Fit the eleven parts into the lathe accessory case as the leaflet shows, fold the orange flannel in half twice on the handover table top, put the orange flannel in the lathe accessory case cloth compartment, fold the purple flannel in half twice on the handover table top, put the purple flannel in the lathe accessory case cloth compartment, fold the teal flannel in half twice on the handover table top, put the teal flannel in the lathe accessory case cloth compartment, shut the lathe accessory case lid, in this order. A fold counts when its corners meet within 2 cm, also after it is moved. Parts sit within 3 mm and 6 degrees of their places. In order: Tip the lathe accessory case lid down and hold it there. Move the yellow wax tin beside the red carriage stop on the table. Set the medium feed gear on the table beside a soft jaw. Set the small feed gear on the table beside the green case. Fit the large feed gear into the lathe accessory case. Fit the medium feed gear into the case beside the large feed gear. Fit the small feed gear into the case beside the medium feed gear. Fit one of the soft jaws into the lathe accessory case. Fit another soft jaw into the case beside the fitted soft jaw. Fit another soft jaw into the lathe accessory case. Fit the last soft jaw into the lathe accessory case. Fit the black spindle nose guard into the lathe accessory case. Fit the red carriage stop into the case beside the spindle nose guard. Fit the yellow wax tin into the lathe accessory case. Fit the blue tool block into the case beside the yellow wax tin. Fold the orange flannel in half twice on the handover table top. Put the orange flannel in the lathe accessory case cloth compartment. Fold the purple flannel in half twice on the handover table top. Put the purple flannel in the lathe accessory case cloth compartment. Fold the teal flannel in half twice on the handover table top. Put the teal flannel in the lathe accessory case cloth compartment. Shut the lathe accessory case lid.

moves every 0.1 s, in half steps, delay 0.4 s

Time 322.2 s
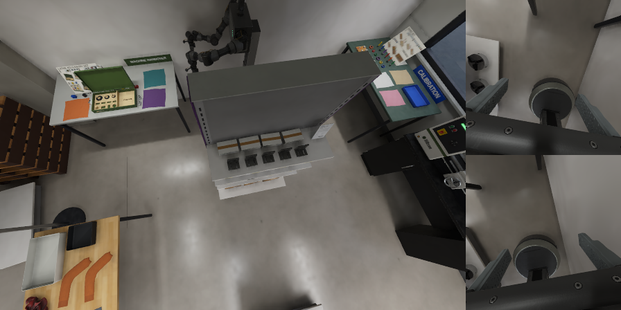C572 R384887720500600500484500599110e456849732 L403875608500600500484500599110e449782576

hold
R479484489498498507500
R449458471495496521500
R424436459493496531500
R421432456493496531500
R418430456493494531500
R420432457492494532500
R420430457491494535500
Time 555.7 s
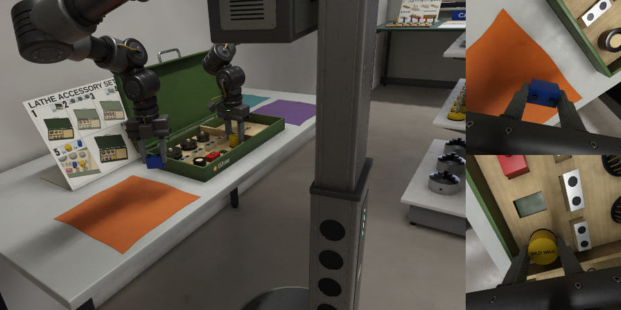C524 R496621557500600500424500565043e509527613 L439607492500600500600500499044e407511447

R500506500
R500506500
hold
hold
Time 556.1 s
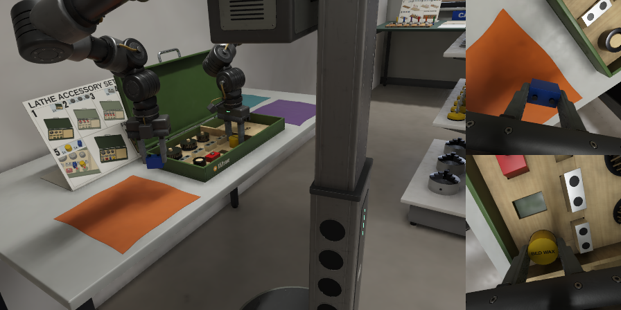C524 R496622557500600500424500565043e510528612 L439607492500600500600500499044e407511447

hold
R502502500
R502506500
R500506500
R500506500
R500506498
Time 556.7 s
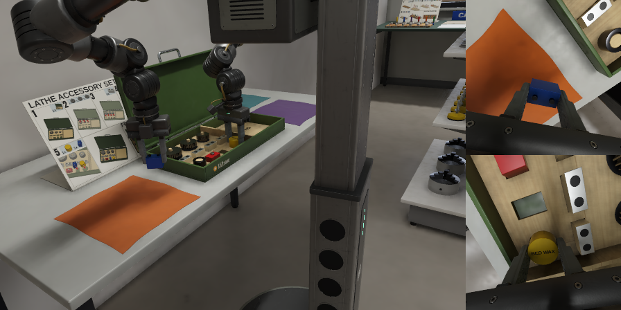C524 R496623557500600500424500565043e510528612 L439607492500600500600500499044e407511447

R502506498
hold
hold
R500502500
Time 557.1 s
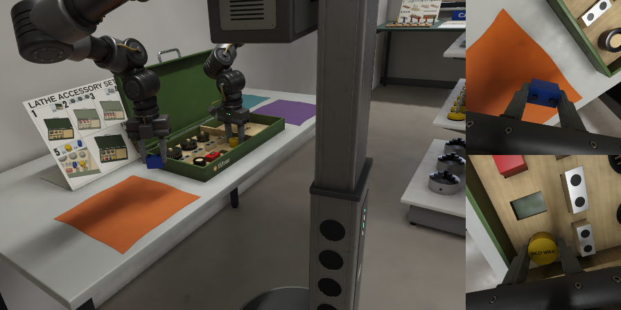C524 R496624557500600500424500565043e510529612 L439607492500600500600500499044e407511447

R500500500
hold
hold
R500500500500500500512
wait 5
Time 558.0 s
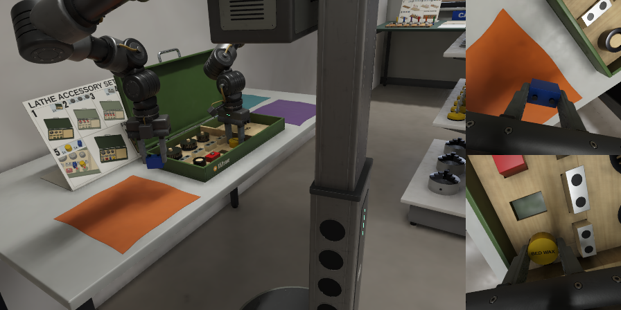C524 R496625557500600500424500565043e511529612 L439607491500600500600500499044e407511447

R502482500
R502464500
R500456500
R500456500
R504458506
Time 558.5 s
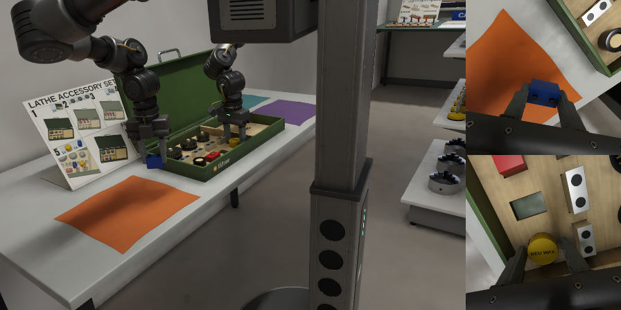C524 R496625557500600500424500565055e511529612 L439607492500600500600500499044e407511447

R506460518500504500500
R514466538500508500500
R522472558500512500497
R526476568500514500500
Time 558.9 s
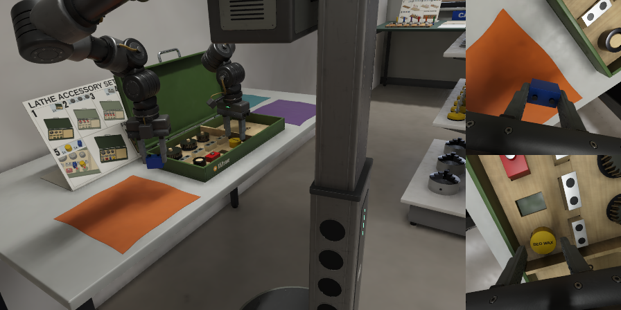C524 R496617557500600500424500565055e508525613 L439607492500600500600500499044e407511447

R526476570500516500497e566456548
R526476570500516500500e568454542
R526478564500514500500
R516486542
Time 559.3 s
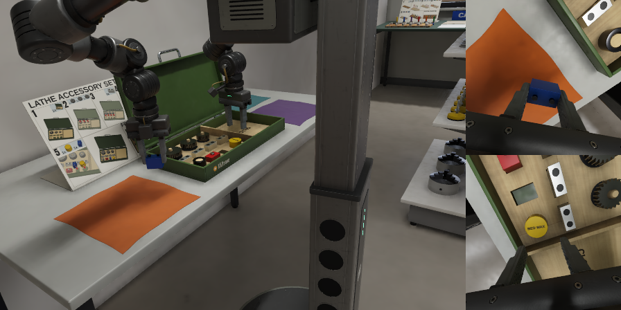C524 R498609564500600500428500569053e513519620 L439607491500600500600500499044e407511447

R508494516500504500500
hold
hold
hold
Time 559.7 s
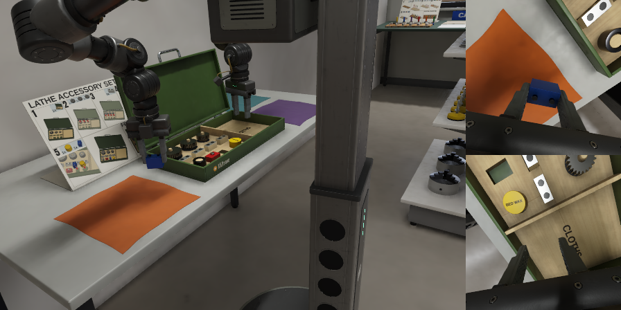C524 R503605578500600500435500576050e528510629 L439606492500600500600500499044e407511447

hold
B500500495
R500500500 B500500482
B500500463
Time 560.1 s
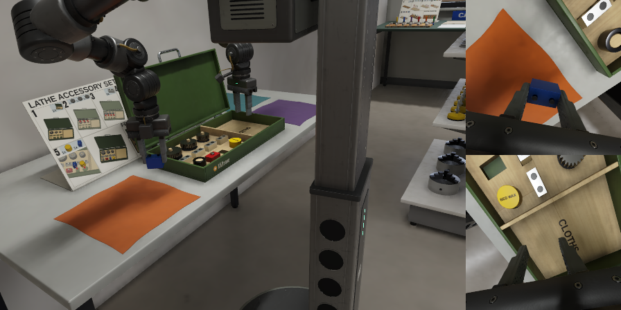C524 R504604580500600500437500577050e530509630 L439607491500600500600500499044e407511447

R502500502 L502496504 B500500446
R506500502 B500500436
B500500436
B500500444
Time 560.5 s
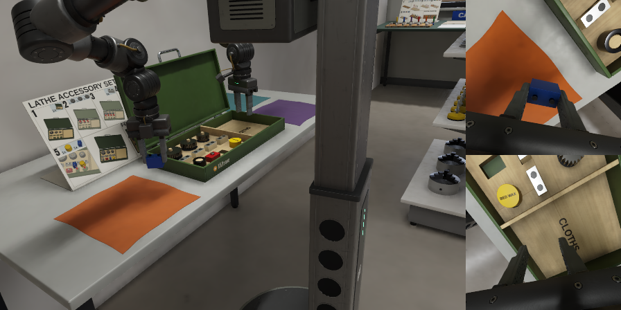C524 R506604581500600500438500578050e533509630 L439607493500600500600500497044e406511449

B500500459
R496498496 B500500478
L496500496
R494500498 L496500496
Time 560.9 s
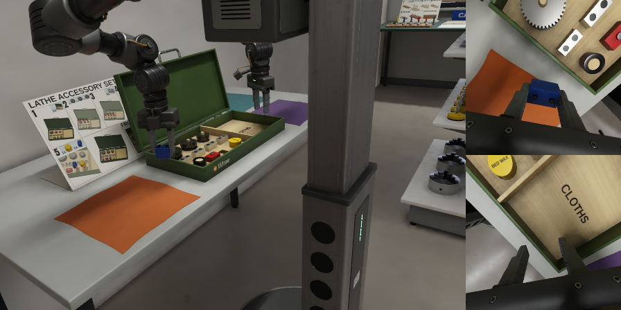C524 R524604585500600500452500588050e558509629 L444606510500600500598500481044e404511472

hold
hold
hold
L502498500
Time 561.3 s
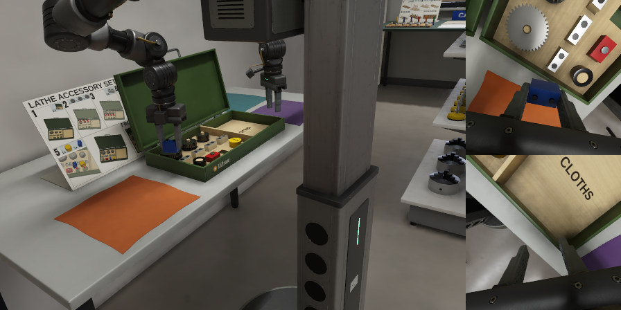C524 R532604585500600500459500591050e570509627 L447606517500600500596500473044e404511482

hold
R500500500
hold
hold
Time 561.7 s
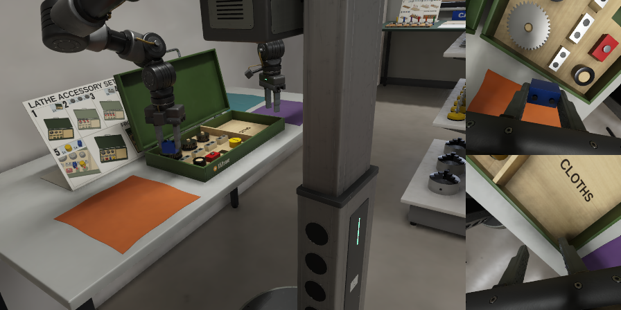C524 R532604585500600500459500591050e569509627 L446606516500600500596500474044e404511482

L532498520500508500500
L564500542500516500500
L582500554500520500500
L584500554500522502500
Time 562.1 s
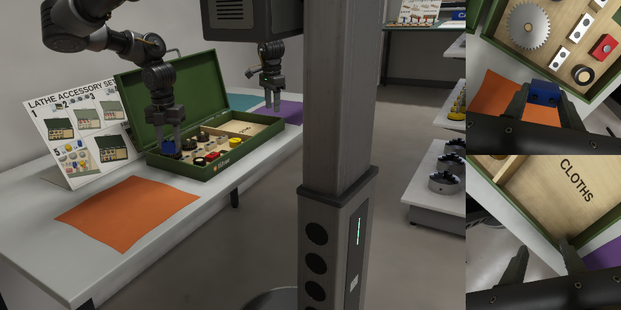C524 R532604585500600500459500591050e570509627 L446607516500600500596500474044e404511482

L582500552500522502500
L580502550500520500500e570490578
L580502550500520498500e574480578
L576500550502520500500e574486568
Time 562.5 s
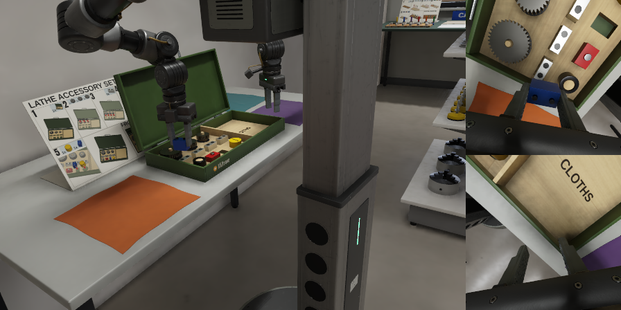C524 R532604585500600500459500591050e570509627 L456607523500600500594500465044e411513491

L572502548502518500500e572500552
L562508540500516500500
L540520528500510500500e546522516
L518530514
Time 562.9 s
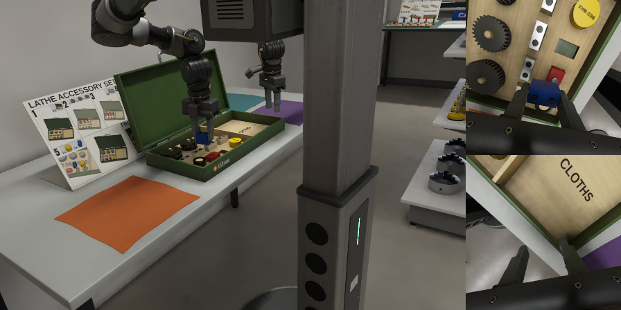C524 R532604585500600500459500591050e570509627 L473608534500600499587500451044e425513507

L504536506
L502534504
L504528504
L504522502
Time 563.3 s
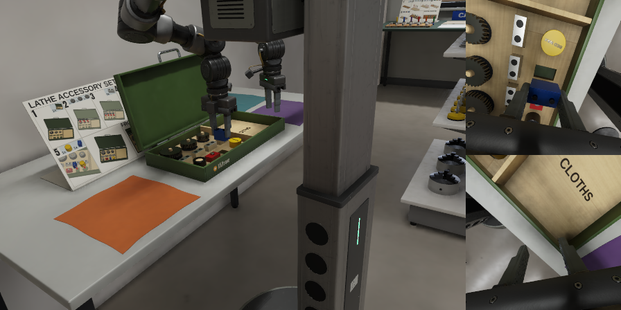C524 R532604586500600500459500591050e570509627 L485610542499600499582500442044e438514515

L502518500
L500514500
hold
hold
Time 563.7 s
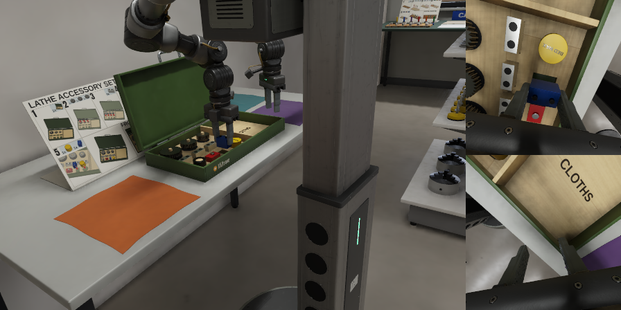C524 R532604585500600500459500591050e570509627 L486617543500600500582500442044e441519514

L500498498
hold
hold
L500498500
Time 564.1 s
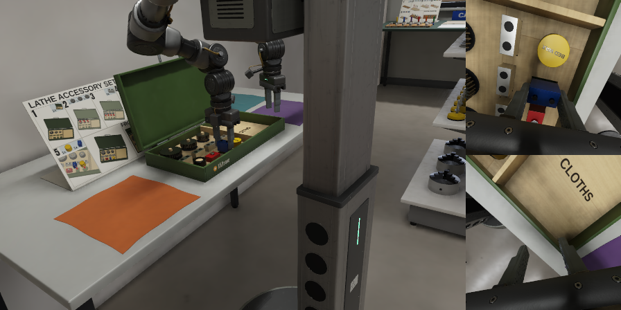C524 R532604585500600500459500591050e570509627 L486620544499600500581500442044e443521514

hold
L500500500
hold
L500502500
L500504500
L500506500
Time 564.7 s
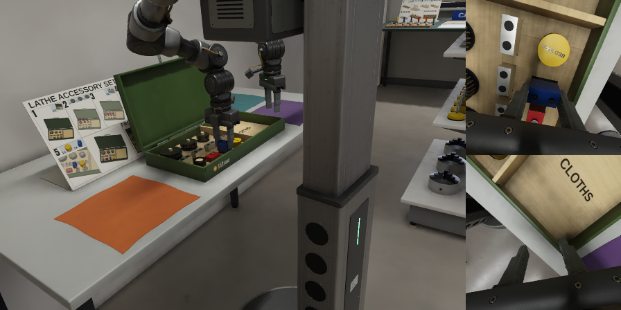C524 R532604585500600500459500591050e570509627 L486620544499600500581500442044e442521514

L500504500
L500504500
L500504500500502500500
L500504500
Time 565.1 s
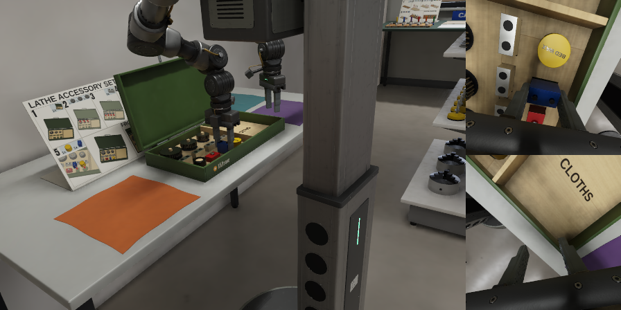C524 R532604585500600500459500591050e570509627 L486621544499600500581500442044e443522514

L500504498e500510494
L500502498
hold
hold
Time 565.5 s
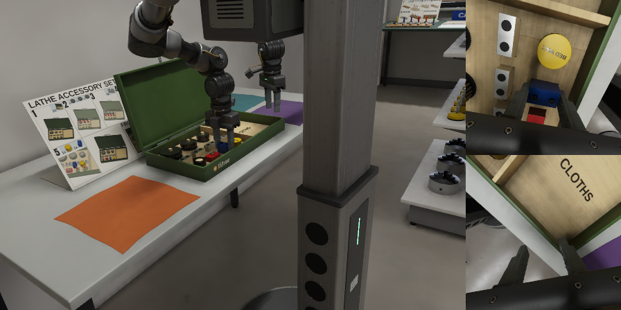C524 R532604585500600500459500591050e570509627 L486623544500600500581500441044e443523514

L500500500
L500502500
L500506500
L500506500
L500504500
